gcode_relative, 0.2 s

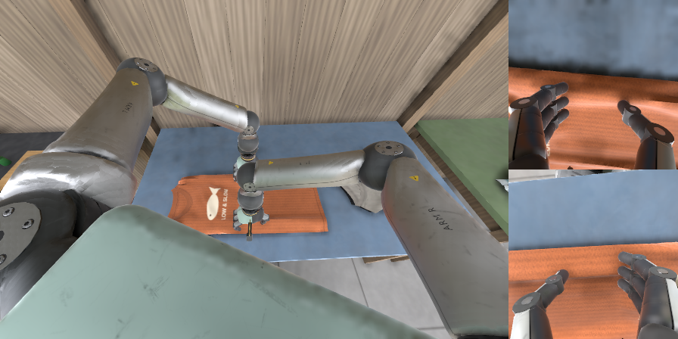R 313 121 867, -1 1 -100, -41 91 2, 75, tips 0 -47 145, 23 45 147, 0 45 147, -23 46 147. L 507 216 869, -1 3 -100, 42 -91 -3, 74, tips 0 47 145, 23 -45 147, 0 -45 147, -23 -45 147. Base. Head 22 55. Camera 122 29 1540, 53 21 -82, 37 -93 0

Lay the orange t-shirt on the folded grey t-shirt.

T1 G91 G1 X1.7 Y-1.0 Z-0.4 A0.0 B0.0 C0.0 S74.8
T2 G91 G1 X0.4 Y-0.8 Z-0.7 A0.0 B0.0 C0.0 S75.0
